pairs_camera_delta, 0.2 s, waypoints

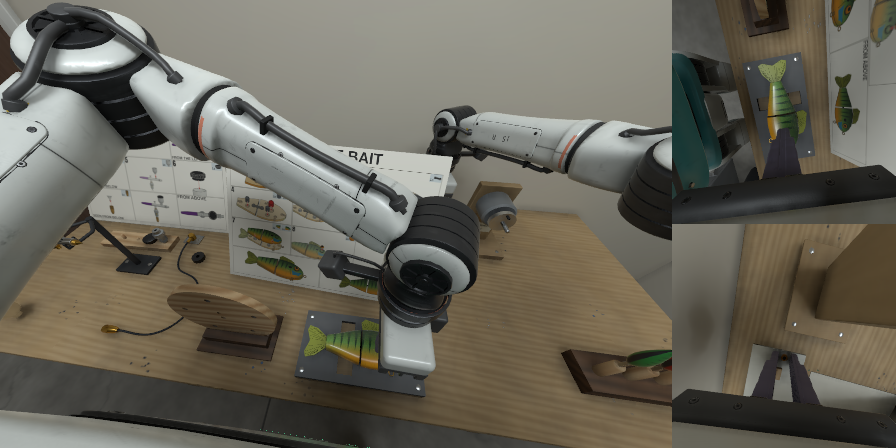R 230 -12 620, 0 70 72, -6 71 -70, 21. L 77 196 364, 0 70 72, 16 -71 69, 0. Base. Head 7 46. Camera 458, 0 -69 -72

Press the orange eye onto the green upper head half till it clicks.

R: position x=+0 y=+0 z=+0 grip=-21 | L: position x=+0 y=+0 z=+0 grip=+1 | base forward=+0 left=+0 turn_left=+0.0 | head pan=-0.1 tilt=+0.0
